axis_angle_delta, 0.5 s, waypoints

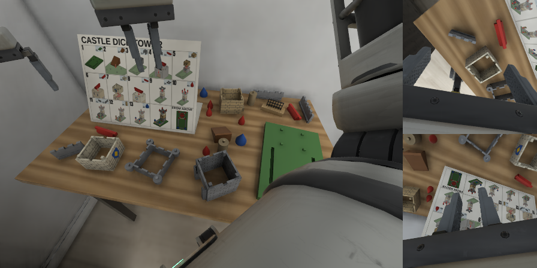R 420 -131 290, 8 -2 -100, 19 98 0, 26. L 599 130 220, 0 0 -100, 0 -100 0, 110. Base. Head -34 49. Camera 105 -44 424, 55 -37 -75, -56 -83 0

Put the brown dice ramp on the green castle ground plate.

right position: 4.5 -15.1 -10.6; rotation: -0.18 -0.38 -0.91 31.5; gripper: 0.0
left position: 0.0 0.0 0.0
base: 0.0 0.0 0.0
